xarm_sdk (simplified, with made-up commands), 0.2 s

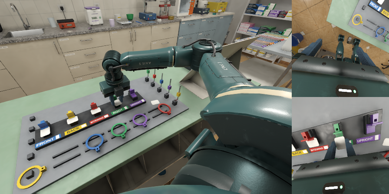R 504 -261 71, 18 -3 -98, -18 -98 0, 30. L 362 206 285, 0 0 -100, 0 -100 0, 110. Base. Head -43 40. Camera 91 -58 465, 56 -52 -64, -68 -73 0
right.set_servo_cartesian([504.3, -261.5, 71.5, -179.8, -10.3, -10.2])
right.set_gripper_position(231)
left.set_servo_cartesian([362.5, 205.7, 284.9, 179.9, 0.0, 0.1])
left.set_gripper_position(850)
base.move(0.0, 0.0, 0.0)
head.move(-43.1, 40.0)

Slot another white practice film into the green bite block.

right.set_servo_cartesian([504.6, -261.4, 62.5, -180.6, -8.7, -10.5])
right.set_gripper_position(5)
left.set_servo_cartesian([362.5, 205.6, 284.8, 180.0, 0.0, 0.1])
base.move(0.0, -0.1, 0.0)
head.move(-42.9, 40.0)
